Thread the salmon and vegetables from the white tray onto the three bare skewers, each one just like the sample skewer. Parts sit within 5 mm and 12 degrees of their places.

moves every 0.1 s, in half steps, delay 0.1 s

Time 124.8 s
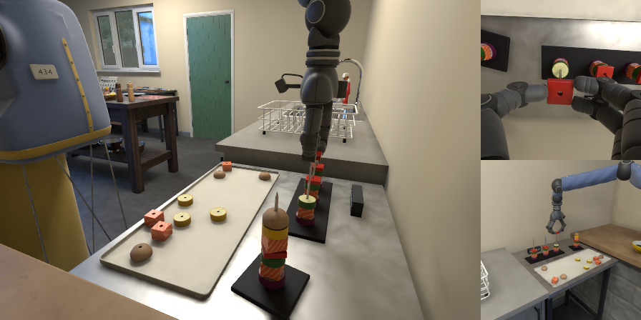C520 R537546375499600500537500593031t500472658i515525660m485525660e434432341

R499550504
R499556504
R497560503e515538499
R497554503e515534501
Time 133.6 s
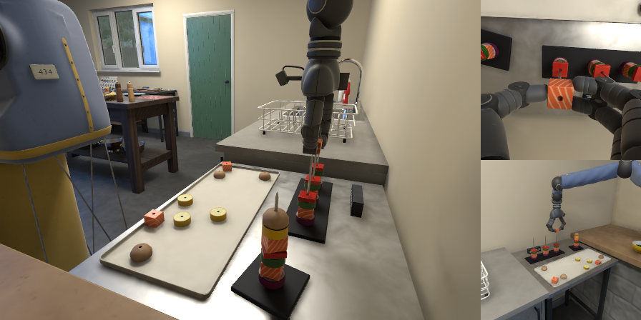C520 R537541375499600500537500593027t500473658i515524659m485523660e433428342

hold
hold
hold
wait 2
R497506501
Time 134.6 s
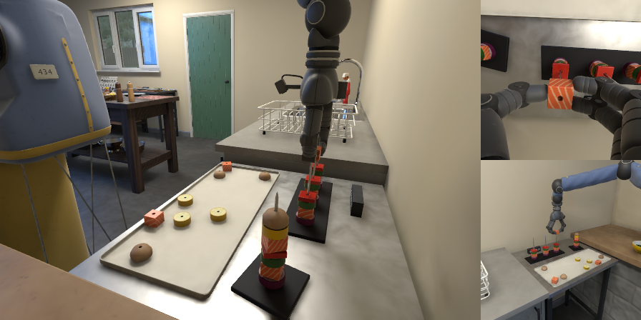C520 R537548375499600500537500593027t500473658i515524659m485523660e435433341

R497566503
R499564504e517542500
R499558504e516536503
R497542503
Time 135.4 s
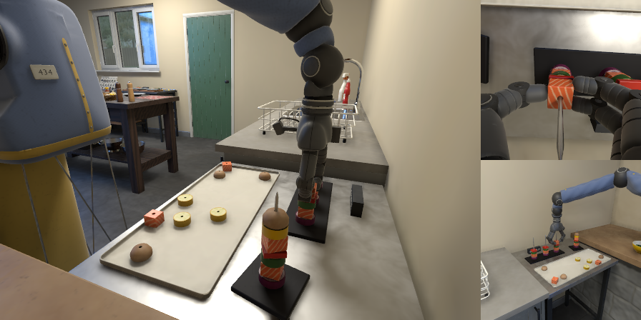C520 R537566375499600500537500593027t500474658i515524659m485523660e438443339

hold
R499496504t500502500i500499500m500498500
R499494504t500501500i500499500m500499500
Rt500498500i500502500m500502500
R499492502t500497500i500503500m500503500
R499480502t500496500i500504499m500504499
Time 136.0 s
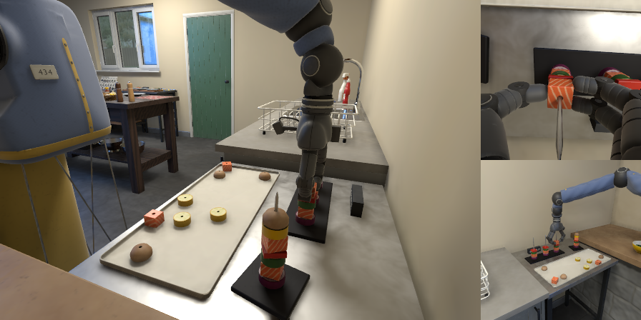C520 R537566375499600500537500593029t500473658i515524660m485524660e438442339

R494466504t500495500i500505500m500506500
R477464511t500497500
R456470516
R428486519500498500500e471484462
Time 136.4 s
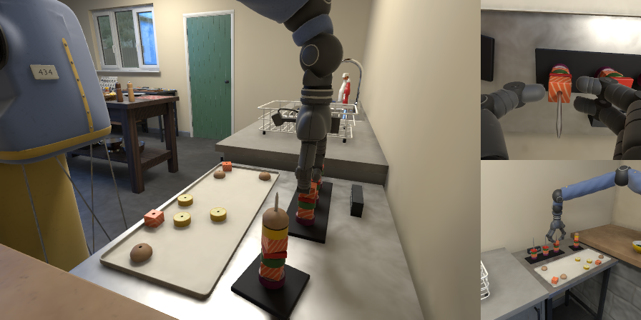C520 R535561375500600500537500593039t500468658i515529659m485530660e436439338

R407500518i500501500e459486447
R394510511e454494439
R389516501
R389516495
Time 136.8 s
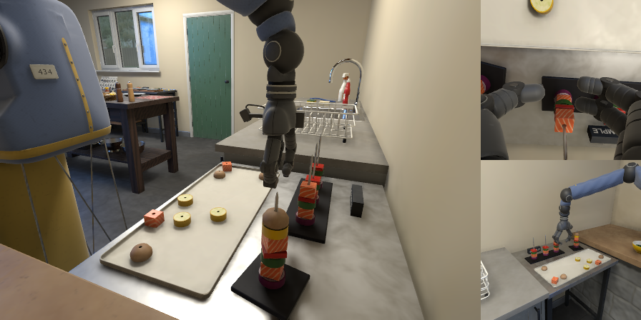C520 R514561378500600500536500593041t500467658i515530660m485531660e423435323

R391518495501498503500e449506440
R393518498e451506447
R391518497e449508446
R391518497e449512446
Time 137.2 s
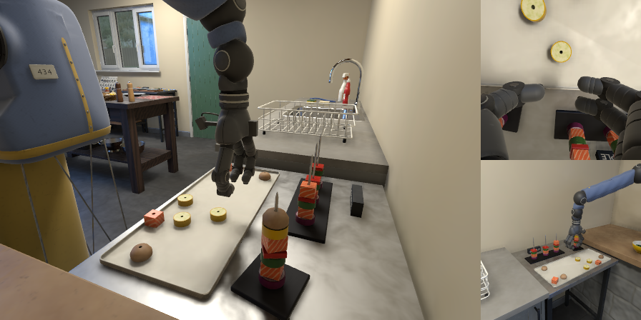C520 R490565376500600500535500594041t500467658i515531660m485531660e412436310

R389516495e447512447
R391518495499498502500e449514452
R393518496e450516455
R397518497e451516457
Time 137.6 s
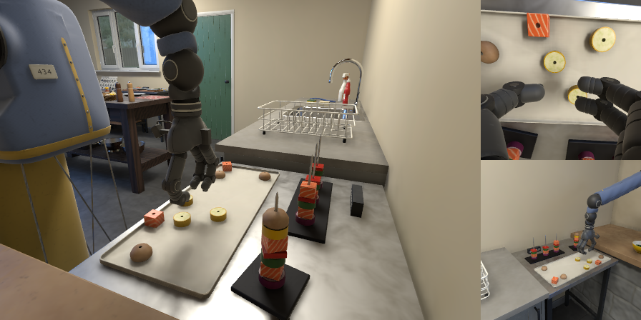C520 R467570375501600500535500594041t500467658i515531660m485531660e400438299

R407516499e455516461
R437520499e473518474
R466524501501498503500e490520486
R489516502
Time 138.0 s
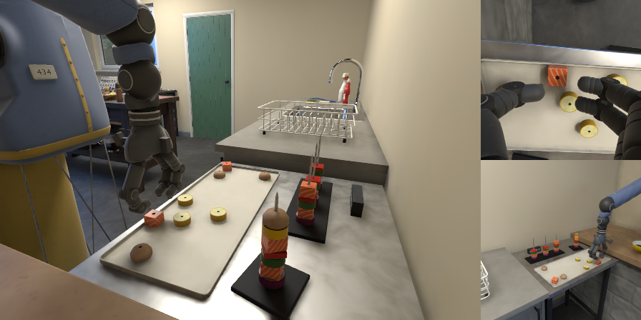C520 R450574373500600500534500594041t500467658i515531660m485531660e394441294

hold
hold
hold
hold
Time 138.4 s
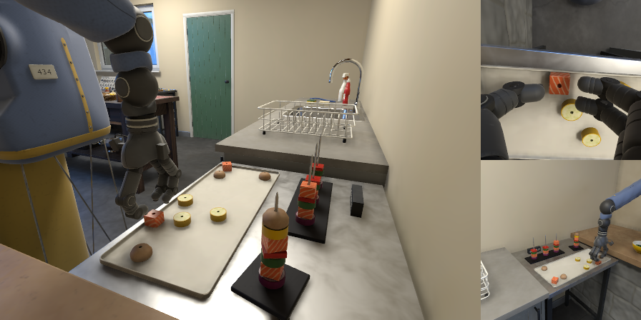C520 R449576373499600501534500594041t500467658i515531660m485531660e394441294

hold
hold
R499498502
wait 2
R497506501499502497500
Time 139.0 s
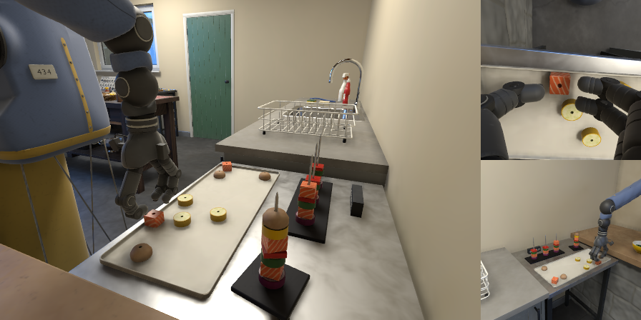C520 R449576373499600501534500594041t500467658i515531660m485531660e394441294

R497518501
R499526502501500498500e498542482
R500528500501500498500e495556477
R498524499e496546482
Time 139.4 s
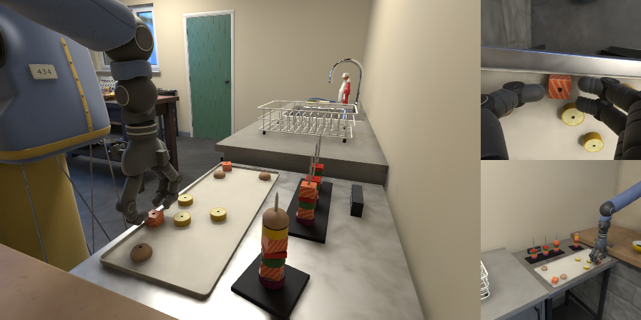C520 R449580373500600501534499594041t500467658i515531660m485531660e395445293

R497514501
R499504504
hold
hold
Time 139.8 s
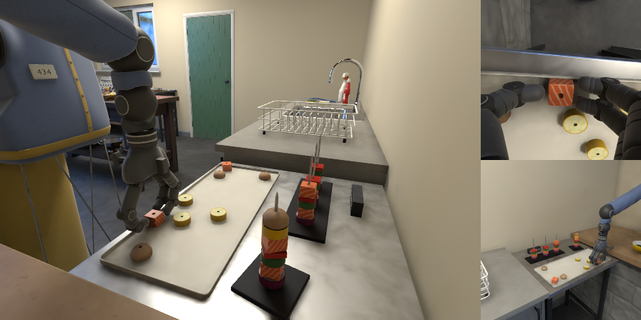C520 R449584373501600501535499594041t500467658i515531660m485531660e395451291

hold
Rt500505500i500496500m500496500
Rt500506500m500495500
Ri500496500m500495500
Rt500503500i500496500m500495500
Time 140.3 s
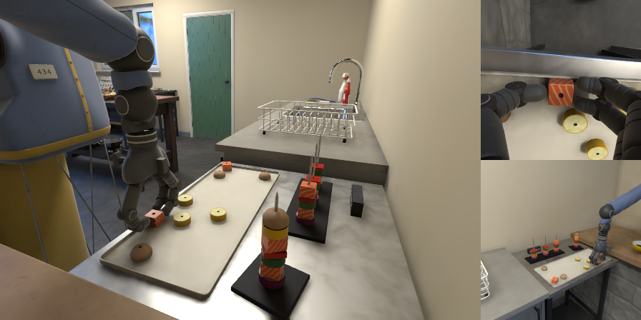C520 R449584373501600501535499594033t500472658i515527660m485527660e395451291

Rt500502500i500496500m500495500
Rt500497500i500496500m500501500
Rt500499499i500501500m500500499
Rt500502499i500500499m500498499
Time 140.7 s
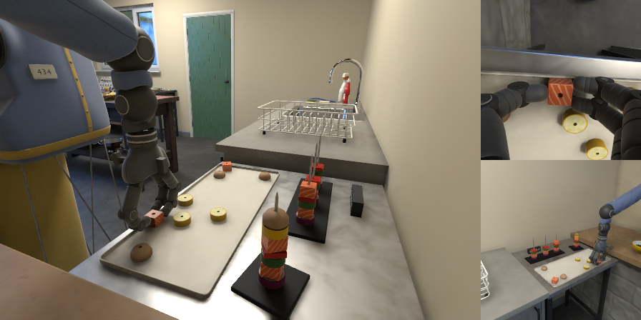C520 R449584373501600501535499594030t500472659i515524660m485525660e395451291

R499496502t500503499i500499499
R499480502t500504499i500497499m500496499
R499458504
R506434506
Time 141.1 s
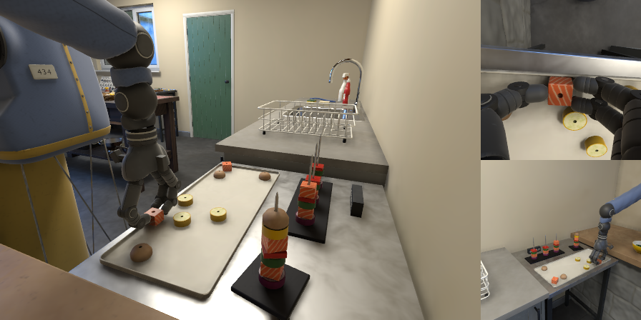C520 R449580373501600501535499594028t500473658i515524659m485524660e394449291

R522418510e490454509
R548424515t500503499e511454523
R574438520e532464535
R587454524499502502500e549476543
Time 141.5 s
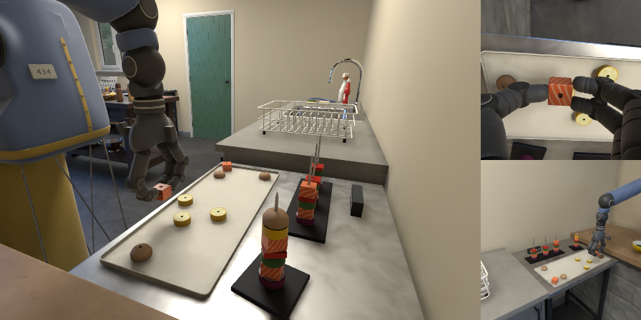C520 R457566375501600501535499594028t500473658i515524659m485523660e394441293

R593462525e553482547
R595466525e555486549
R592466526e553490548
R592464526e551486552
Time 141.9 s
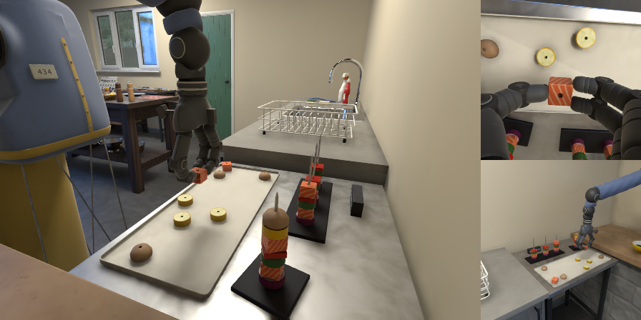C520 R478558380500600501535499594028t500474658i515524659m485523660e405436304

R591466524
R593464525
R593466525498502499500
R594464527e554490568
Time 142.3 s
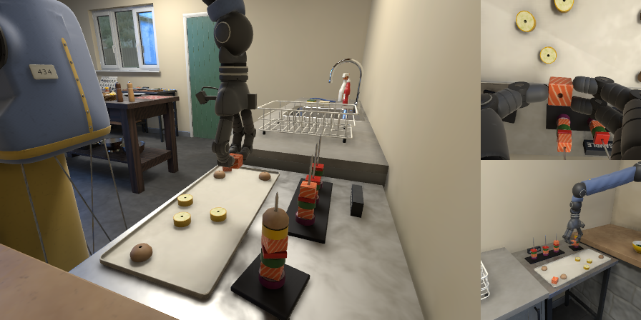C520 R501550386499600500536500593028t500474658i515524659m485523660e419432320

R592464526e552490569
R592464526e551494571
R593464525e552498576
R595466525e553500583
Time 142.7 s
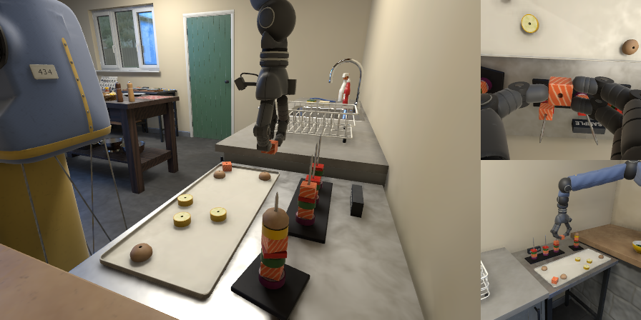C520 R521543391499600500536500593028t500474658i515524659m485523660e430430336

R593468525e553504585
R587480524498502499500e552514586
R577492523e549522583
R560500517e539524565
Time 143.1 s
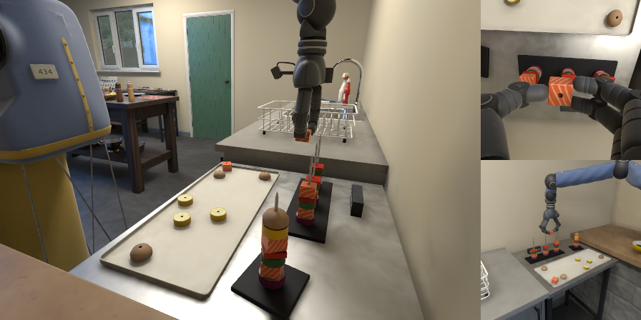C520 R541539397498600500537500593028t500474658i515524659m485523660e441431354

R539502510e524520540
R515500505
hold
hold
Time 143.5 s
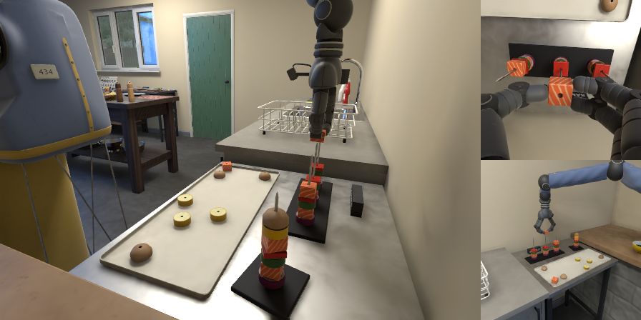C520 R546539398499600500537500593028t500474658i515524659m485523660e444433360

hold
hold
hold
R499498504
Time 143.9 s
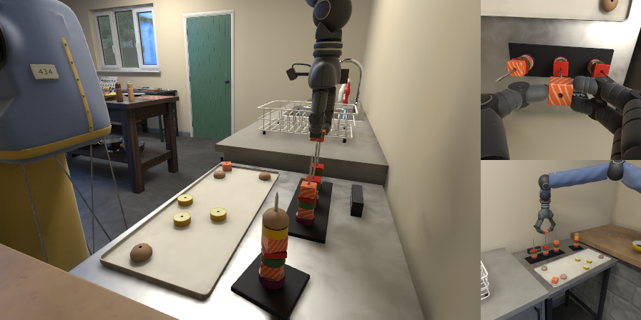C520 R546540398499600500537500593028t500474658i515524659m485523660e444433360

hold
R497498503
R497498503
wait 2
R499506504
R499516504
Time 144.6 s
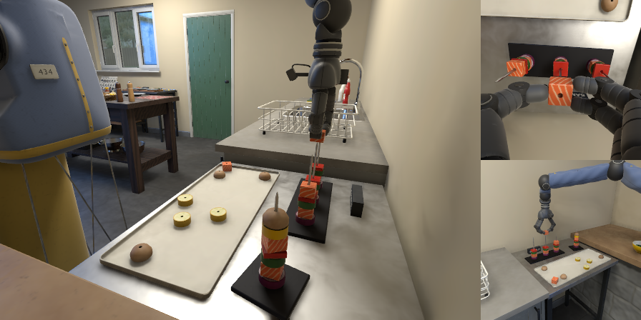C520 R546540398499600500537500593028t500474658i515524659m485523660e444433359

R499532502
R499544502
R497556501
R497564501
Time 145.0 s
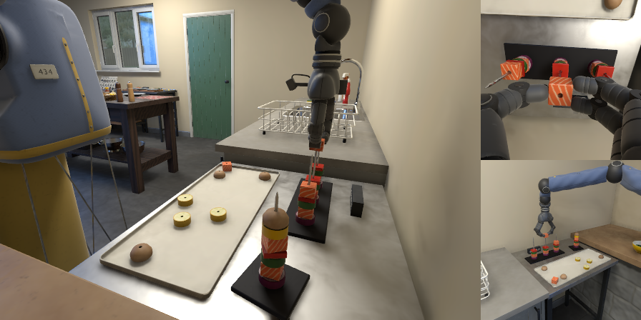C520 R546547398499600500537500593028t500474658i515524659m485523660e445437359

R497564503e513542498
R497558503e513538500
R497542503e509532499
R497528501e508526501
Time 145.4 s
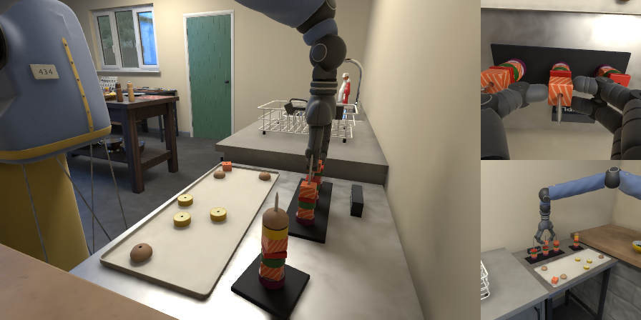C520 R546561398499600500537501593028t500474658i515524659m485523660e447445357

R497512501
hold
hold
hold
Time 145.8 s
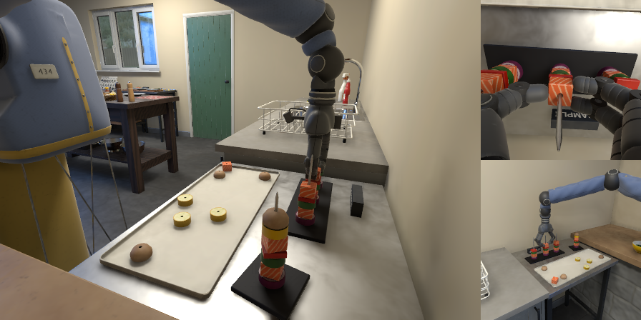C520 R546565398499600500537500593027t500474658i515524659m485523659e448447357

Ri500498500
R499496502t500501500i500499500m500499500
R499494502t500499500i500501500m500501500
R499492504t500498500i500502500m500502500
R497480503500498500500t500496500i500504500m500504500
R494468504500494500500t500496500i500505500m500505500
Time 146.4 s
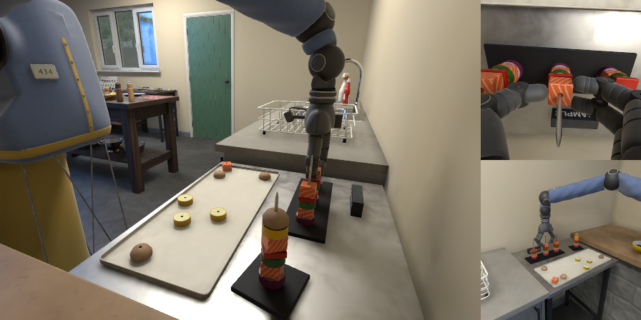C520 R546563398499600500537500593032t500471658i515526660m485525660e447446357

R480464510500490500500t500496500i500505500m500505500
R462472518500488500500
R440484536500486500500m500502500
R423500555500484500500e485484478
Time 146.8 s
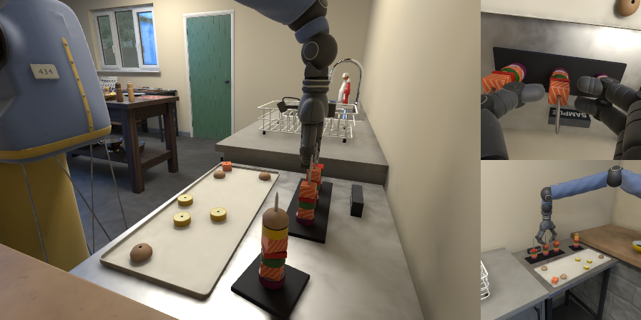C520 R541558400500600500530500595040t500468658i515530660m485530660e445442354

R421512567500484500500e490492486
R425516579502482501500e499500497
R430520583501482503500
R431520582501484503500
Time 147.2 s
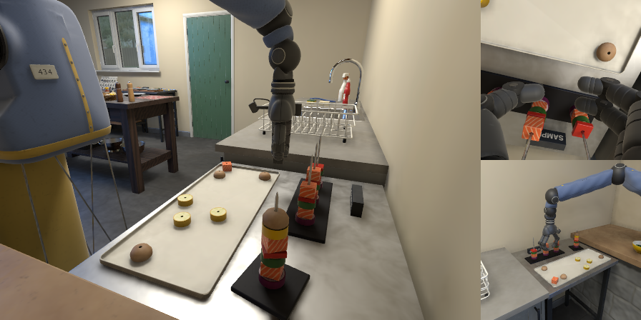C520 R522561417500600500515500599041t500467658i515531660m485531660e442438351

R431520582501484503500
R431520582500482500500e510506519
R429520581500482500500e513506524
R430518583502482501500e514508526
